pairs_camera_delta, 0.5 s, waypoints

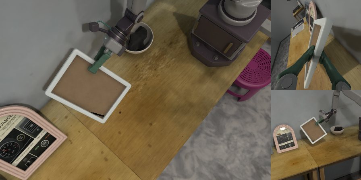R -140 -73 713, -63 74 23, -23 -46 85, 3. Camera 841, 0 -32 -95

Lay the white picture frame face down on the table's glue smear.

position x=+51 y=+18 z=-54 rotation rx=+30.0 ry=+4.4 rz=-8.1 grip=-3
